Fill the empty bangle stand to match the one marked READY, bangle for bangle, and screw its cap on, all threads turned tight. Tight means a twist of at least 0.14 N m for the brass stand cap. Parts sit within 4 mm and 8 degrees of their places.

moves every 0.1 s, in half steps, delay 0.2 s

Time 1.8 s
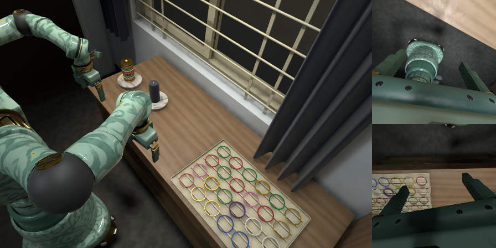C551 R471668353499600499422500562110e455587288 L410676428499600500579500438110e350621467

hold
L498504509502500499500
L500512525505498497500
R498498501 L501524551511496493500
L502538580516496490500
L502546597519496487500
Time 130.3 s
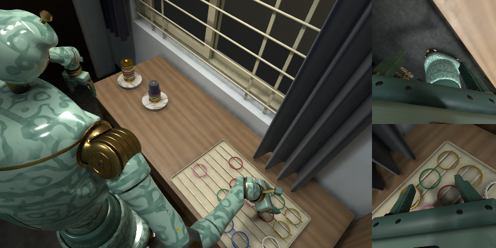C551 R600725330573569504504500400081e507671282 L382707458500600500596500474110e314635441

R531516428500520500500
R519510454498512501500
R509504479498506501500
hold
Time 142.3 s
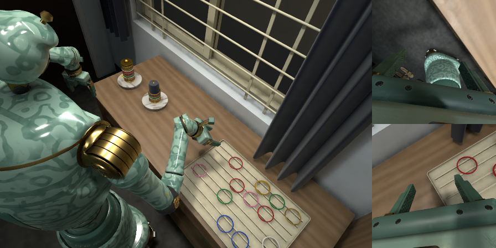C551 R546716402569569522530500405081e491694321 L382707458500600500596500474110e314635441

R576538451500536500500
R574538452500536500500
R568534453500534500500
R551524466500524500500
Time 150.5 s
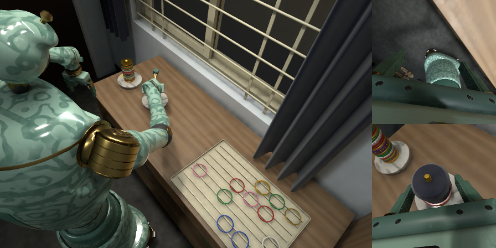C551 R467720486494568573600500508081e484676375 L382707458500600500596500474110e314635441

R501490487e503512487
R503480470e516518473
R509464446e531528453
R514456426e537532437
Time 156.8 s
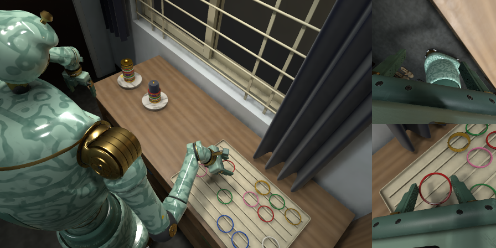C551 R558725371572568510514500401067e490691300 L382707458500600500596500474110e314635441

R432476586500468500500
R432476586501468502500
R433476586501466502500e501508543
R432476586502466499500e501506545
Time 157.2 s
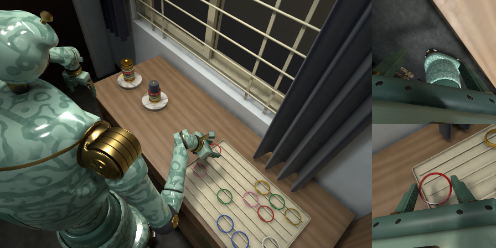C551 R542720392567568530541499409067e491693306 L382707458500600500596500474110e314635441

R432476586502468499500e504504548
R432476586501468502500e505502552
R432476586501466502500e504500557
R431476584500466500500
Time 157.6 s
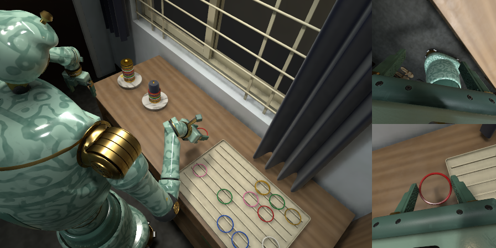C551 R529715409559568543560499420067e491694316 L382707458500600500596500474110e314635441

R431476584500468500500
R433476584501468502500
R431476584501466502500
R431476584502466501500
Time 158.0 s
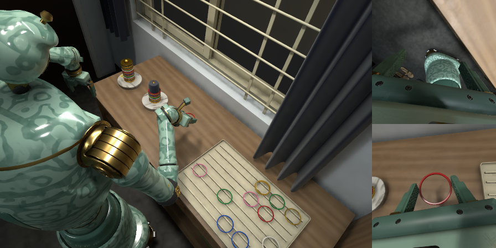C551 R512709430545568558579499439067e492694330 L382707458500600500596500474110e314635441

R431476584502468501500e497484567
R431476582501468502500e493480570
R431478582500466500500e493474570
R431482584500466500500
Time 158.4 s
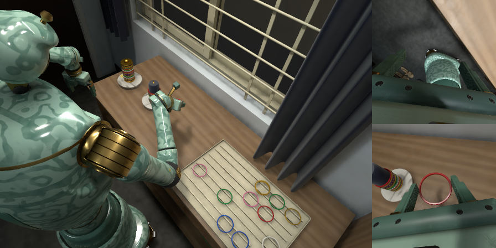C551 R497704449529568567592500460067e492690345 L382707458500600500596500474110e314635441

R431486584501468502500
R431490582501468502500
R432494580501468502500
R437498574501470502500e477460564
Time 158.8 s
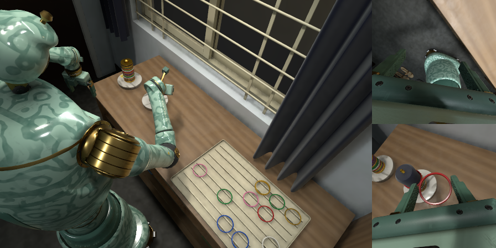C551 R482701468512568572599499484067e491684361 L382707458500600500596500474110e314635441

R453500556502478501500
R470500535502486501500
R488498516
R497500505
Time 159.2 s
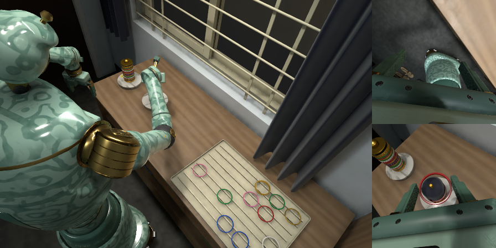C551 R469701484497568573600499505067e487675374 L382707458500600500596500474110e314635441

hold
hold
R501508498
R501520498
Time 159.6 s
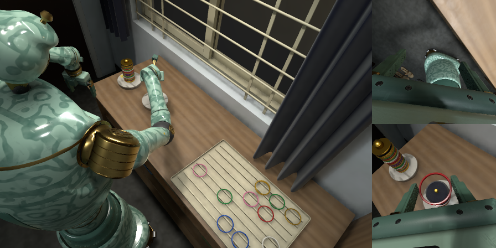C551 R467701486494568573600500508067e486674376 L382707458500600500596500474110e314635441

R501526498
R501528498
R499524498
R499518498
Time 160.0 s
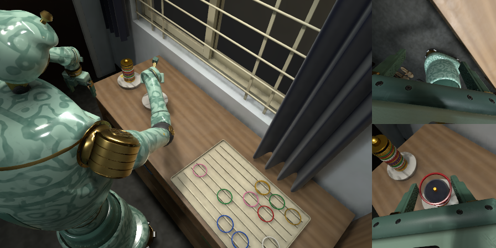C551 R467704486494568573600500508067e486675375 L382707458500600500596500474110e314635441

R499516498
R499520498
R499532498
R500540500
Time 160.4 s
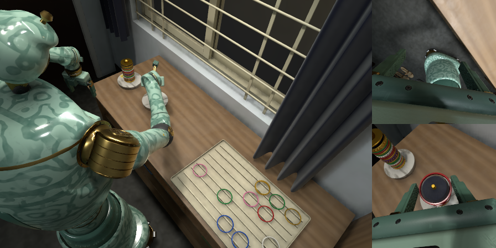C551 R467709486494568573600500508067e485675375 L382707458500600500596500474110e314635441

R500536500
R499524498500498500514
R499512498
R500504500500500500500
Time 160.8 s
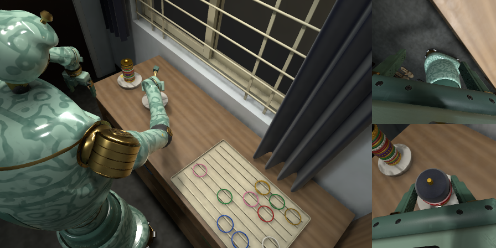C551 R467717486494568573600500508067e484676374 L382707458500600500596500474110e314635441

hold
R501496496
R502488485
R504478468
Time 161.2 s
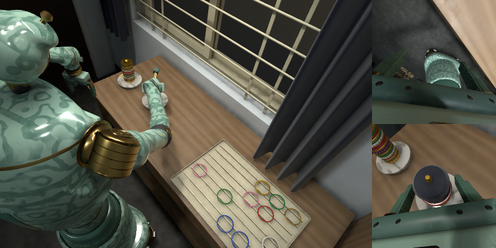C551 R467719485494568573600500508081e484676374 L382707458500600500596500474110e314635441

R508464442e524532448
R515454422500502500500
R537462412500508500500
R558476413500516500500
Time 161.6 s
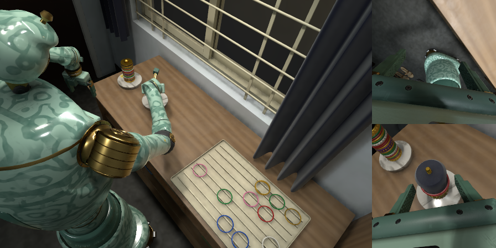C551 R468714478494568573600500508081e487680368 L382707458500600500596500474110e314635441

R573486417500522500500e532524424
R580492419498526501500e525520423
R582496419498528501500e526514425
R584496418500528500500e525508423
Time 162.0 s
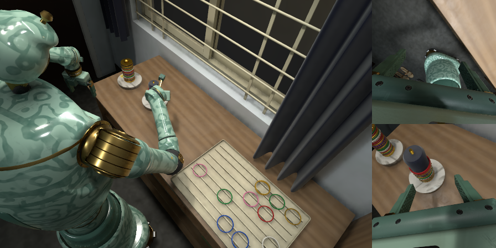C551 R479708459502568574600500498081e495687351 L382707458500600500596500474110e314635441

R584496418500528500500e523504424
R584494416500528500500e520500425
R583496414499528498500e518498425
R581500415499528498500e518492425
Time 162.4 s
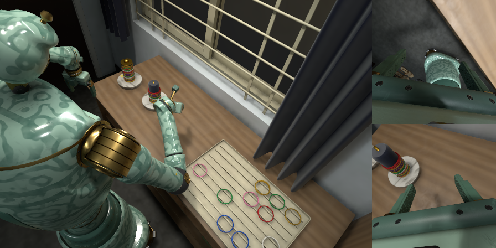C551 R497706441516568572597501477081e501689334 L382707458500600500596500474110e314635441

R579502413498530501500e513488424
R578504411500530500503e511486423
R575506408500528500500e508482421
R573510407500528500500e504478420
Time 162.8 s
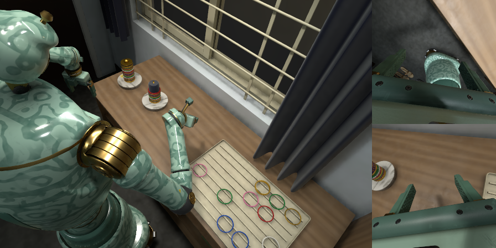C551 R512706425529568567592500460081e505687317 L382707458500600500596500474110e314635441

R570512405499530498500e499476424
R568514404498530499500e493476427
R566516404498528501500e488474429
R565520402500528500500e482474430
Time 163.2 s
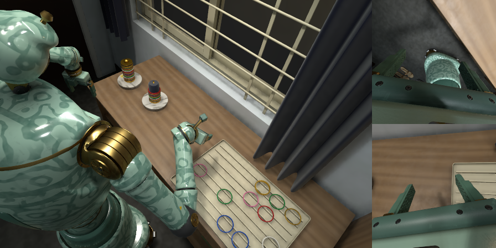C551 R530708402544568559580501439084e506682299 L382707458500600500596500474110e314635441

R564522398499530498500e477476436
R562520399499530498500e475478443
R563520401499530498500e470480450
R562522399498530501500e470482456
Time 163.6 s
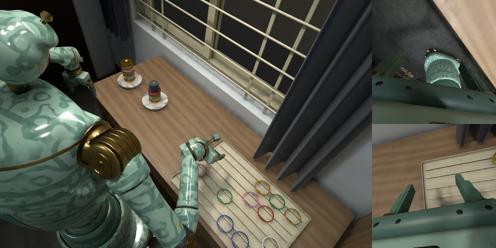C551 R543712381555568548565501424084e502676283 L382707458500600500596500474110e314635441

R562522397498530501500e471484460
R561522399499528498500e471488466
R561520399499528498500e472490472
R560520397500530500500
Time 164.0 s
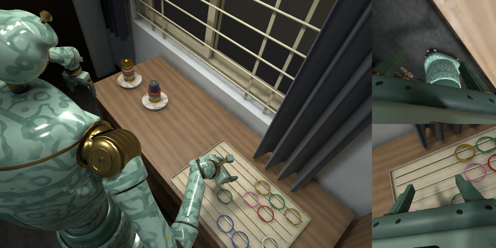C551 R557716360564568535548501412084e496672273 L382707458500600500596500474110e314635441

R561520399500530500500
R561520399498530501500
R559520400498528501500
R559520400499528498500e493502498
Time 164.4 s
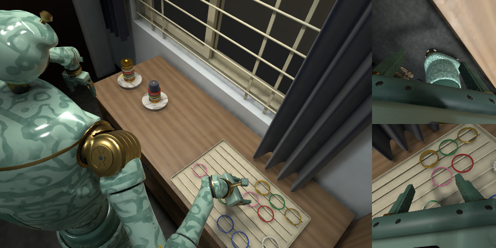C551 R570721338570568521528501404084e492669268 L382707458500600500596500474110e314635441

R559520400499530498500e497506503
R557520402500528500500e505502505
R558520404500528500500
R554518407498526501500
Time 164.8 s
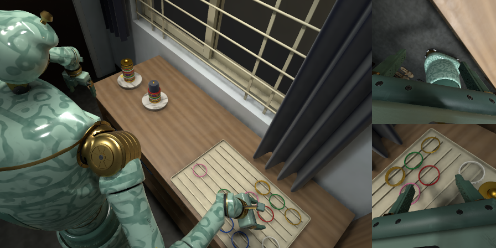C551 R583725316573568505507500400084e491668267 L382707458500600500596500474110e314635441

R540512430498520501500
R526508456499514498500
R513504478
R502500493500502500500
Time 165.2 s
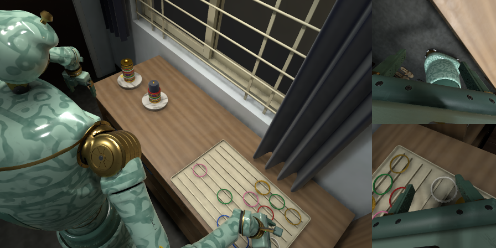C551 R593729299572569493490500400084e495667268 L382707458500600500596500474110e314635441

hold
hold
R498508501
R496518499
